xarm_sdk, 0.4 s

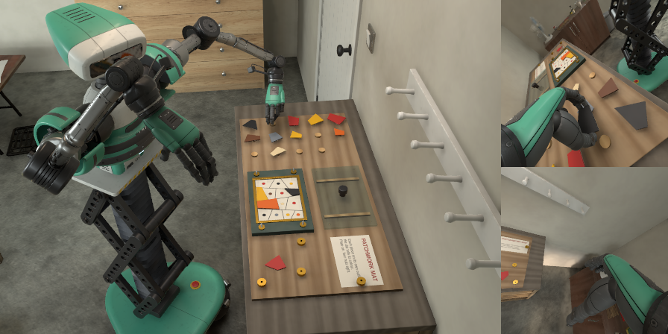R 507 -305 640, 0 0 -100, 100 0 0, 96, tips 15 -12 123, 21 106 124, 4 106 125, -13 107 122, -28 104 102. L 236 606 83, -1 0 -100, -38 93 1, 55, tips 15 -12 124, 24 -82 125, 6 -82 125, -9 -40 64, -21 -39 57. Base. Camera 1012 -924 1319, -38 65 -66, 88 47 -4
right.set_servo_cartesian([506.9, -304.9, 640.0, -179.9, 0.2, 90.0])
right.set_gripper_position(850)
right.move_thumb(14.9, -12.0, 123.1)
right.move_index(21.1, 105.6, 124.2)
right.move_middle(3.9, 106.3, 125.3)
right.move_ring(-12.5, 106.7, 121.6)
right.move_little(-28.2, 104.4, 102.2)
left.set_servo_cartesian([235.8, 605.8, 83.4, 179.7, -0.4, -157.7])
left.set_gripper_position(486)
left.move_thumb(14.7, -11.9, 124.3)
left.move_index(23.5, -81.6, 125.1)
left.move_middle(6.4, -82.0, 124.9)
left.move_ring(-9.5, -40.5, 63.5)
left.move_little(-21.2, -39.1, 57.4)
base.move(0.0, 0.0, 0.0)

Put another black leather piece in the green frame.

right.set_servo_cartesian([507.7, -305.5, 639.6, -179.9, 0.1, 90.0])
left.set_servo_cartesian([286.5, 490.2, 86.0, 180.0, -0.6, -155.8])
left.set_gripper_position(459)
left.move_thumb(14.7, -14.2, 124.3)
left.move_index(23.4, -80.1, 124.9)
left.move_middle(6.4, -81.6, 124.4)
left.move_ring(-9.6, -40.6, 64.0)
left.move_little(-21.0, -39.1, 57.3)
